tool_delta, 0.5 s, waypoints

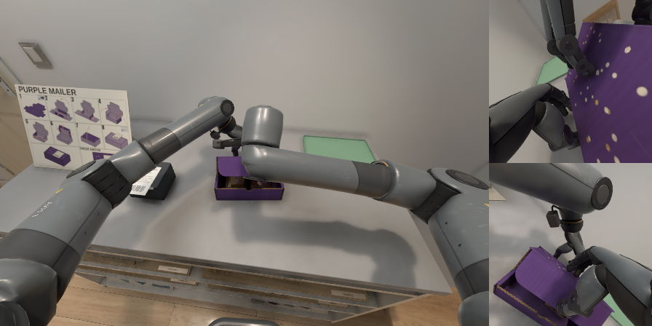R 17 395 401, 1 100 2, -2 -2 100, 57, tips 17 9 124, 27 83 125, 6 83 124, -16 83 121. L 6 487 511, 1 100 -8, -99 0 -14, 44, tips 17 -17 124, 26 -77 125, 6 -77 125, -15 -78 121. Base. Camera 1386, 0 71 70, 100 0 0

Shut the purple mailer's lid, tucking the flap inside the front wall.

R500500508497500500499t500502500i500500500m500500500r500500500 L500500500500500500501t500500499i500501500m500499500r500501500 B500500500
